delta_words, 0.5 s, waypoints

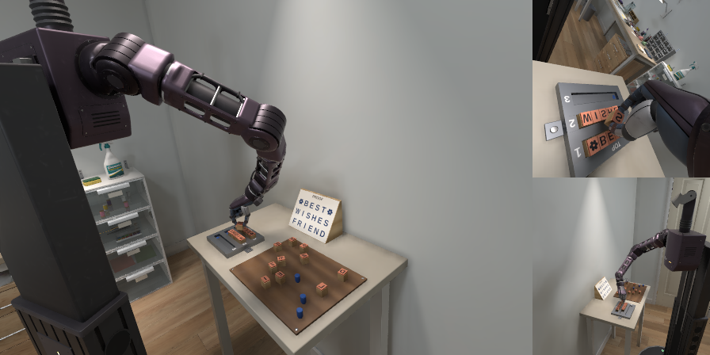R -141 424 838, -8 99 11, -96 -11 25, 9, tips 13 24 104, 13 54 105, 5 38 53, -8 36 47, -18 35 43. Base. Camera 491, -4 30 95, 99 11 0

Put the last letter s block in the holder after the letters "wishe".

R left 46 down 12 away 36 tipnear 3 ccw 43 tipright 6 close 9t501511497i502489497m500500500r500500500l501499501 B500500500
